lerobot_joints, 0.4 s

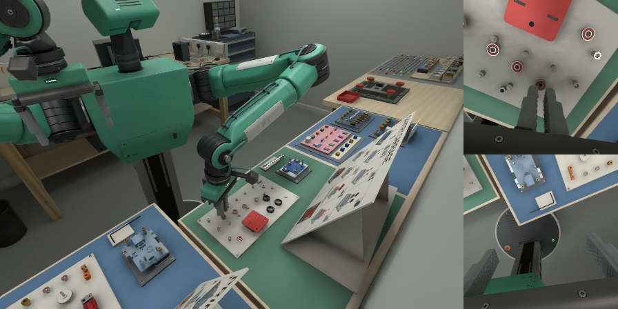R joints 125 46 -79 122 -49 106 -96, 363 -178 341, 0 0 -100, 0 -100 0, 110. L joints 108 28 -113 117 98 -70 114, 475 76 42, 0 0 -100, 50 -86 0, 9. Torso joints 557. Camera 891 -115 556, -71 40 -58, 52 85 -5
{"right_j1.pos": 125.4, "right_j2.pos": 46.4, "right_j3.pos": -79.3, "right_j4.pos": 121.6, "right_j5.pos": -48.7, "right_j6.pos": 105.7, "right_j7.pos": -96.4, "right_grip.pos": 100, "left_j1.pos": 108.3, "left_j2.pos": 28.3, "left_j3.pos": -113.0, "left_j4.pos": 117.1, "left_j5.pos": 98.2, "left_j6.pos": -70.2, "left_j7.pos": 114.4, "left_grip.pos": 8, "t1.pos": 556.8}

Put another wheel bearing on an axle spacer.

{"right_j1.pos": 125.4, "right_j2.pos": 46.4, "right_j3.pos": -79.3, "right_j4.pos": 121.6, "right_j5.pos": -48.8, "right_j6.pos": 105.7, "right_j7.pos": -96.4, "right_grip.pos": 100, "left_j1.pos": 108.3, "left_j2.pos": 28.6, "left_j3.pos": -113.0, "left_j4.pos": 117.2, "left_j5.pos": 98.1, "left_j6.pos": -70.1, "left_j7.pos": 114.1, "left_grip.pos": 9, "t1.pos": 556.8}
